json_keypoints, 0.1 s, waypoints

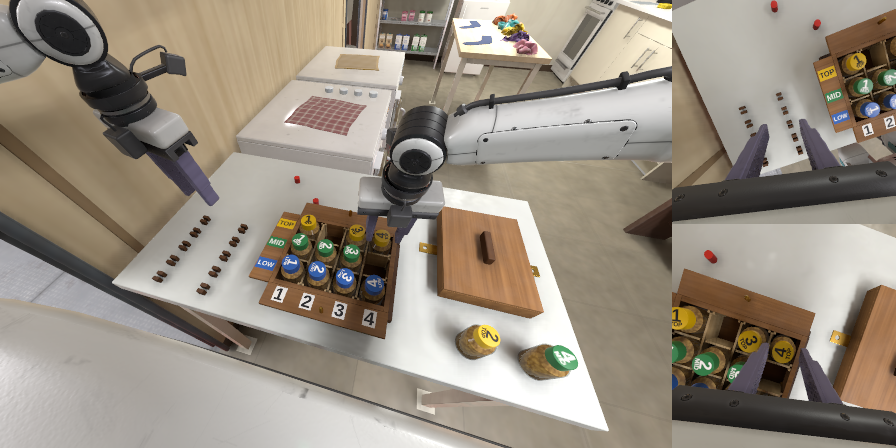R 456 -5 96, 19 3 -98, 17 -98 0, 51. L 395 363 188, 10 -2 -99, -21 -98 0, 51. Base. Head 15 51. Camera 144 20 501, 61 16 -78, 26 -97 0
{"right": {"points": [434.0, -8.7, 213.6, 450.2, 30.2, 95.8, 462.6, -39.6, 95.8]}, "left": {"points": [382.4, 366.1, 307.7, 387.6, 328.8, 188.3, 402.3, 398.1, 188.3]}, "base": [0.0, 0.0, 0.000], "head": [0.260, 0.892]}

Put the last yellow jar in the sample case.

{"right": {"points": [415.2, -33.4, 231.7, 431.3, 5.5, 113.9, 443.6, -64.4, 113.9]}, "left": {"points": [382.3, 365.9, 308.0, 387.6, 328.6, 188.7, 402.3, 398.0, 188.7]}, "base": [0.4, 0.0, -0.001], "head": [0.242, 0.890]}
